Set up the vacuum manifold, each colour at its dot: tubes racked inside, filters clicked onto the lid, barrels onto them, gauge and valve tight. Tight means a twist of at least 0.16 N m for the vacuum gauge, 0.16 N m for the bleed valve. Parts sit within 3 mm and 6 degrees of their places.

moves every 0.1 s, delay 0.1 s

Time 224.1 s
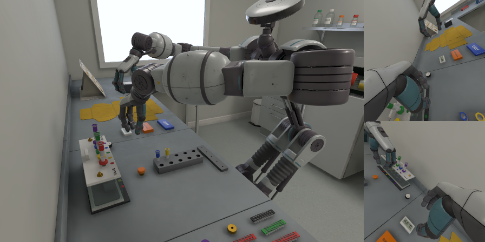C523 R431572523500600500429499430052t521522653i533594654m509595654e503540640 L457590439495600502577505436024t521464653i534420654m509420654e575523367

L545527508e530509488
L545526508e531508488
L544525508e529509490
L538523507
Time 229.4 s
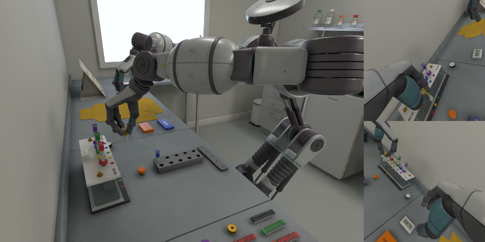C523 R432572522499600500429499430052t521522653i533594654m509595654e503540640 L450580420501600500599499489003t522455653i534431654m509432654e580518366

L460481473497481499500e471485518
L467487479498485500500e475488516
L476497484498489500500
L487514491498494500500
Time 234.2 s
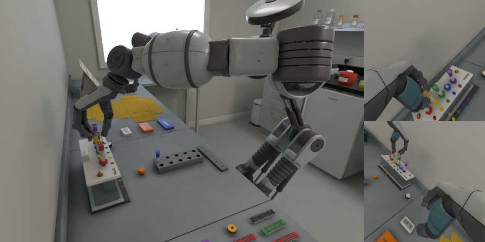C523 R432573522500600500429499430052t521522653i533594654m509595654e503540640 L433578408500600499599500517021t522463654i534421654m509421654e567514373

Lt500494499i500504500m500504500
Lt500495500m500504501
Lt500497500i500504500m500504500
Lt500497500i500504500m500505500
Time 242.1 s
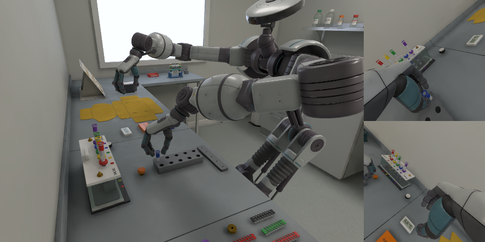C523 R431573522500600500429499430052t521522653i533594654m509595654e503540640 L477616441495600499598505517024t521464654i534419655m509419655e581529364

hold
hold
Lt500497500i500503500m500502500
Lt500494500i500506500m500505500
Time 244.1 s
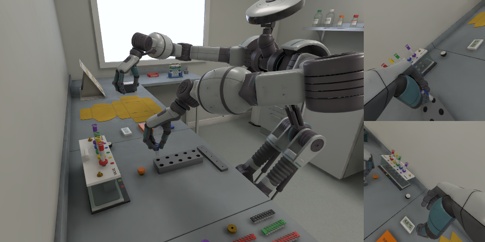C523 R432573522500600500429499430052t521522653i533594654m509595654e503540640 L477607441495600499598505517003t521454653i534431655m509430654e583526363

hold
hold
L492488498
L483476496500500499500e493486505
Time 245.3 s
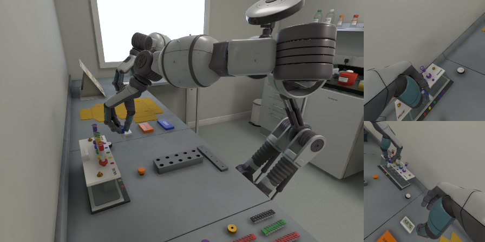C523 R432573522499600500429499430052t521522653i533594654m509595654e503540640 L444583431501600499599499517003t521454653i534431655m509430654e567513373

L454478486499500498500e471493521
L455484487499500498500e470494523
L469504491
L484520495
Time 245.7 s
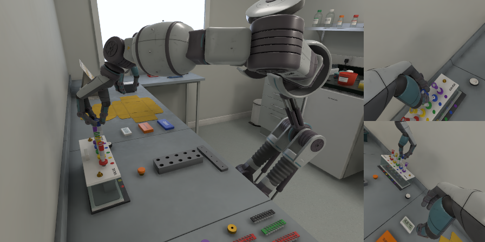C523 R432573522500600500429499430052t521522653i533594654m509595654e503540640 L425574426505600499598495517003t521454653i534431655m509430654e555509382

L495519497
L500507499
hold
hold
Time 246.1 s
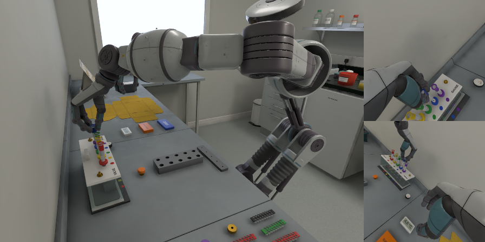C523 R432573522500600500429499430052t521522653i533594654m509595654e503540640 L423580425505600498598496517003t521454653i534431655m509430654e551512384

hold
hold
hold
L500501500
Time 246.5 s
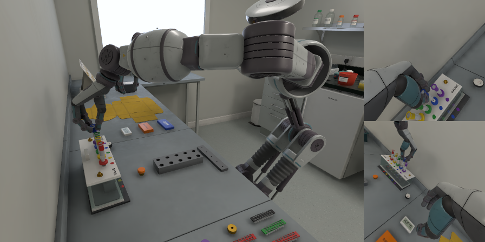C523 R431573522500600500429499430052t521522653i533594654m509595654e503540640 L423580425504600498598496517003t521454653i534431655m509430654e552512384

hold
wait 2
L501502500
L502504500
L501505500
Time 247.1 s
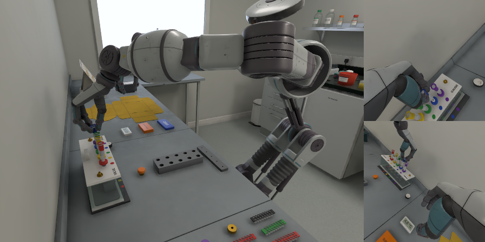C523 R432573522500600500429499430052t521522653i533594654m509595654e503540640 L423581425504600498598496517003t521454653i534431655m509430654e552512383

L499504499
hold
L500502500
hold
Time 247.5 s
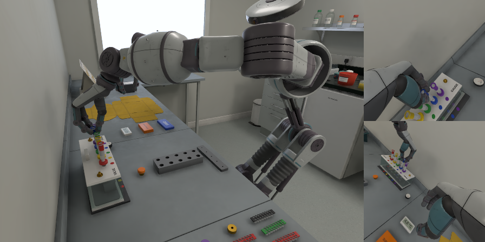C523 R432573522500600500429499430052t521522653i533594654m509595654e503540640 L423582425504600498598496517003t521454653i534431655m509430654e552513383

hold
hold
Lt501494498i499503499m500502499
Lt500501500i500500501m500501500
Li500499500m500499500
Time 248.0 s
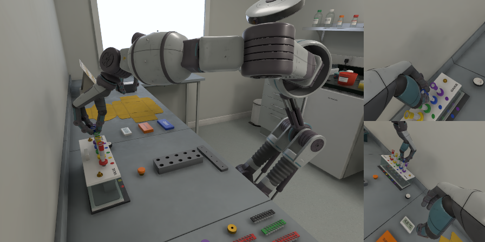C523 R432573522500600500429499430052t521522653i533594654m509595654e503540640 L423582425504600498598496517003t521454653i534431655m509430654e552513383

hold
Lt500500499i500499499m500498500
Lt500501500i500499500
Lt500505500i500494500m500494500
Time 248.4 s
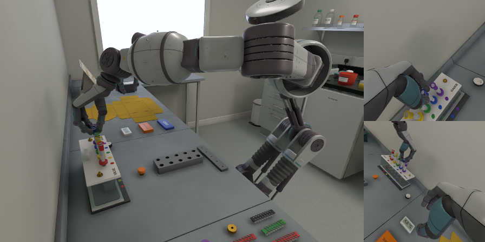C523 R432573522500600500429499430052t521522653i533594654m509595654e503540640 L423582425504600498598496517006t520456653i534430655m509429654e552513383

Lt501508500i500490499m500490500
Lt501506500
Li500496500m500497500
Lm500501500
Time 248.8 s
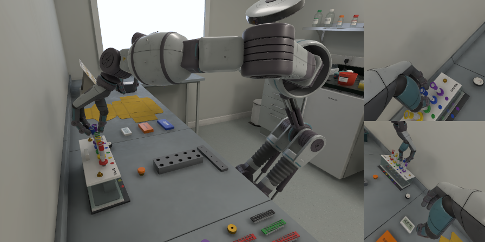C523 R432573522500600500429499430052t521522653i533594654m509595654e503540640 L423583425504600498598496517022t521462653i534421654m509420654e552513383

Li500501500
hold
hold
hold
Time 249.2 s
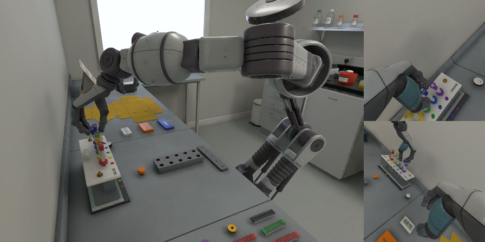C523 R432573522500600500429499430052t521522653i533594654m509595654e503540640 L423582425504600498598496517022t521463653i534421654m509421654e552513383

hold
hold
L500499500
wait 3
L501499500
L501497500500500501500
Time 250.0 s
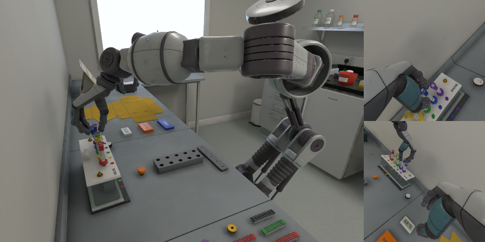C523 R432573522500600500429499430052t521522653i533594654m509595654e503540640 L423582425504600498598496517022t521463653i534421654m509421654e552513383

L500495500
L500494500501500502500
L500493500501500502500
L501494500501500502500
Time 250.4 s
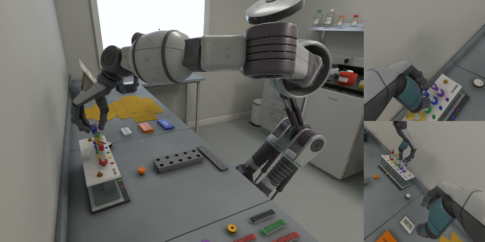C523 R432573522500600500429499430052t521522653i533594654m509595654e503540640 L423580425502600499599498517022t521463653i534421654m509421654e553513383

L501494500501500502500
L501496500500500502500
L500497500500500501500
hold
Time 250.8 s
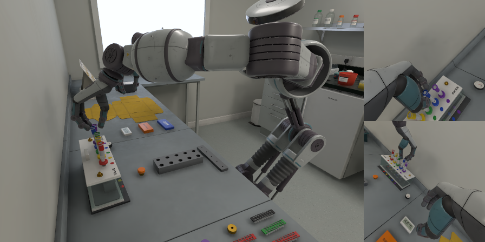C523 R432573522500600500429499430052t521522653i533594654m509595654e503540640 L424578425499600499599501517022t521463653i534421654m509421654e554513381

hold
hold
Lt500496500i500502500m501503500
Lt500495500i500504500m501505500
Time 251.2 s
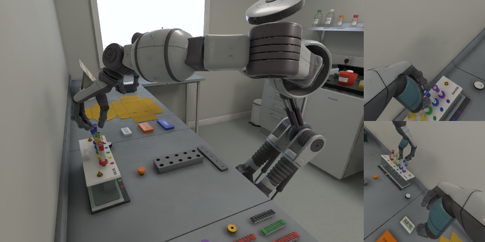C523 R432573522500600500429499430052t521522653i533594654m509595654e503540640 L423578425500600499599500517022t521463653i534421654m509421654e554513381

Lt500495500m500505500
Lt500495500i500504500m500505500
Lt500495500i500504500m500505500
Li500504500
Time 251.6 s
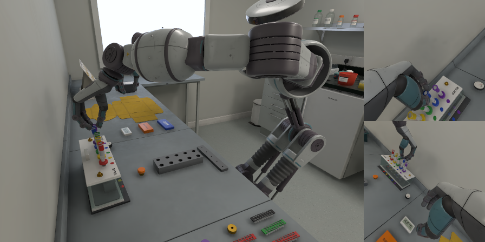C523 R432573522500600500429499430052t521522653i533594654m509595654e503540640 L424578425500600499599501517010t521457653i534426654m509427654e554512381

Lt500498499i499500500m500501500
Lt500494498i499502499m500502499
hold
hold
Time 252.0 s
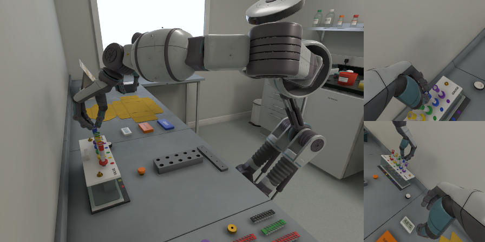C523 R432573522500600500429499430052t521522653i533594654m509595654e503540640 L424578425500600499599501517004t521453652i533428654m509430654e554512381

Li500502500
hold
hold
hold
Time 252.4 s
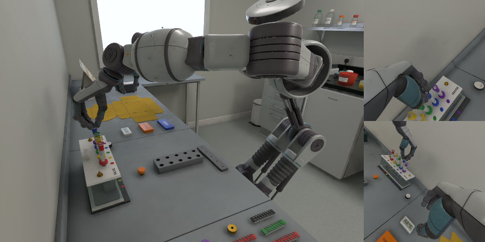C523 R432573522500600500429499430052t521522653i533594654m509595654e503540640 L424578425500600499599501517001t521451652i534429654m509430654e554512381

L503501500499500503500e507497496
L506502500499500505500e510499493
L506504499499500504500e508501494
L503508499t501498499m499502499e503503497
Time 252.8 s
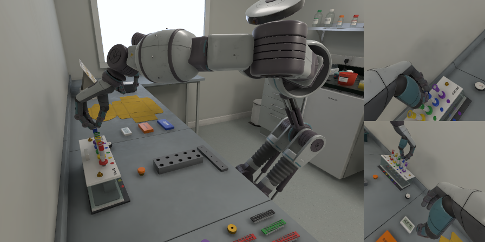C523 R432573523500600500429499430052t521522653i533594654m509595654e503540640 L425578425495600499598505517001t521451652i534429654m509430654e556512380

L501512499500500500500t501497499i499502499e500503499
L499516499t501496499
L499520498t501495499m500502500
L499522497t501494499i500502500m500502500
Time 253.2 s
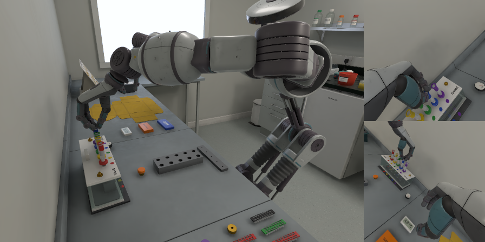C523 R432572523499600500429499430052t521522653i533594654m509595654e503540640 L425579426493600499598507517000t521450651i533429653m508432653e557513379

L500524496t501494498i500503499
L500524496t501494498i499503499m500502499
L500525496
L499523496t501494498i499505499m500502499
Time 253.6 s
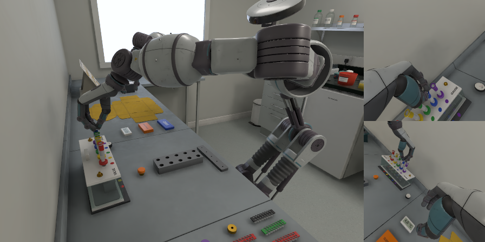C523 R432572523499600499429499430052t521522653i533594654m509595654e503540640 L425580426491600499598509517000t521447651i534429653m508434653e557514379

L499517495t501493498
L500511496t502492497i499506499m500503499
L500504497
L501499498t502491497i498507498m500503498e499495502
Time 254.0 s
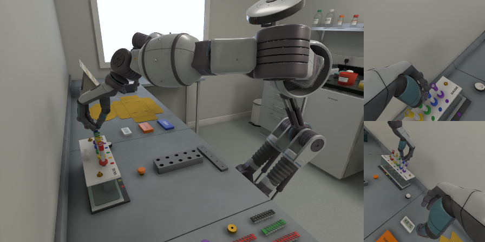C523 R432573523499600500429499430052t521522653i533594654m509595654e503540640 L425580426493600499598507517000t522445650i534430653m509434653e557514379

L500499498m500504498e499495502
L500499499t501490496
Lt501493497i499504499m500503499
Lt501496498i500503499m500501499
